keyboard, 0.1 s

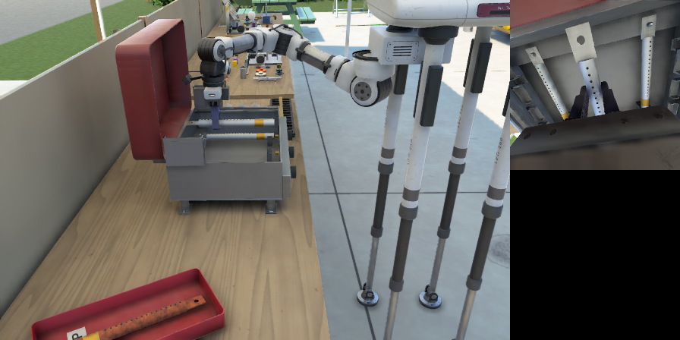R -135 483 1279, -1 100 0, 3 0 100, 23. Base. Camera 674, -1 45 89, 100 3 0

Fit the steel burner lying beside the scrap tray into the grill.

> f12 x23
